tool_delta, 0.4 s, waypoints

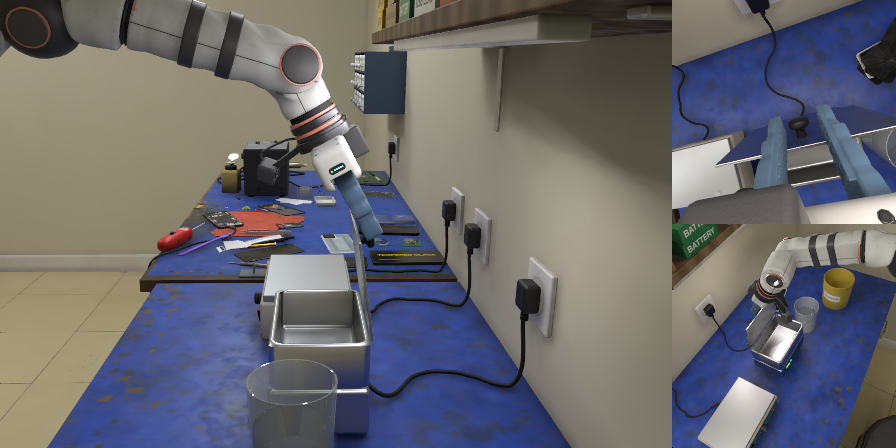R 42 199 759, 47 88 2, 5 0 -100, 33. Camera 446, 0 26 97, 100 -1 0

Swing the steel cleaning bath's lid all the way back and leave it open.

R482500466500502500500
